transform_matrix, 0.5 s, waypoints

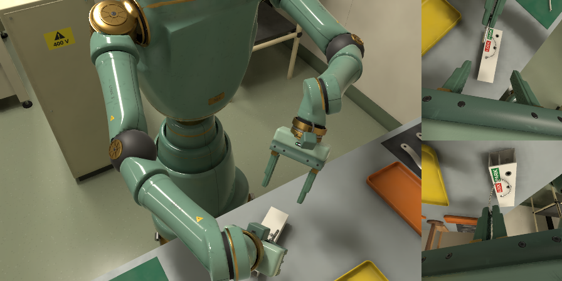R 617 -218 947, -11 62 -78, -92 -36 -15, 5. L 552 -119 984, 22 -53 -82, -92 -39 1, 70. Camera 827 -512 1645, -54 39 -75, 59 81 0
right matrix: 0.375 -0.920 -0.113 0.617 -0.698 -0.360 0.618 -0.218 -0.610 -0.153 -0.778 0.947; gripper: 0.005
left matrix: 0.321 -0.921 0.220 0.552 -0.751 -0.389 -0.534 -0.119 0.577 0.006 -0.817 0.984; gripper: 0.070

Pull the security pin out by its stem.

right matrix: 0.040 -0.998 0.051 0.655 -0.807 -0.002 0.590 -0.185 -0.589 -0.065 -0.806 0.902; gripper: 0.000
left matrix: 0.322 -0.922 0.213 0.550 -0.753 -0.386 -0.533 -0.115 0.574 0.012 -0.819 0.992
